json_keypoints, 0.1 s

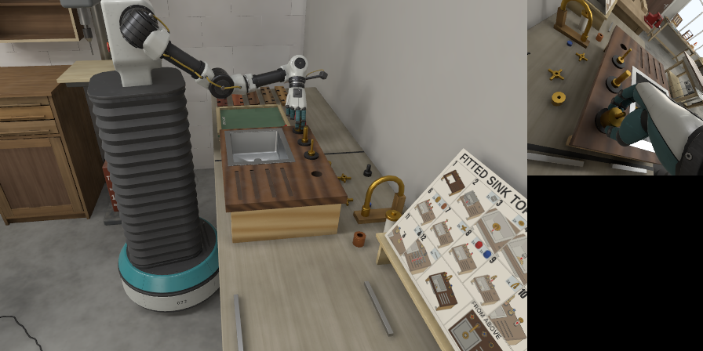R 545 -307 181, -1 0 -100, -35 -94 1, 26, tips 13 26 124, 25 67 125, 5 66 125, -10 42 56, -22 42 51. Base. Camera 4 -1527 786, 26 80 -54, 95 -31 1
{"arm": {"points": [545.9, -306.6, 300.9, 553.2, -285.5, 180.8, 537.3, -328.6, 181.1], "thumb": [13.5, 25.6, 124.3], "index": [25.2, 66.8, 125.2], "middle": [5.2, 66.3, 125.3], "ring": [-10.3, 41.8, 56.2], "little": [-22.0, 42.2, 50.9]}, "base": [0.0, 0.0, 0.000]}

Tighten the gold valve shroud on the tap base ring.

{"arm": {"points": [547.4, -307.3, 301.8, 551.4, -292.6, 181.8, 540.7, -322.1, 181.9], "thumb": [19.5, 55.5, 112.9], "index": [21.7, 50.9, 119.9], "middle": [5.1, 51.5, 118.8], "ring": [-10.5, 42.1, 56.1], "little": [-21.6, 42.2, 50.8]}, "base": [0.1, 0.1, 0.000]}
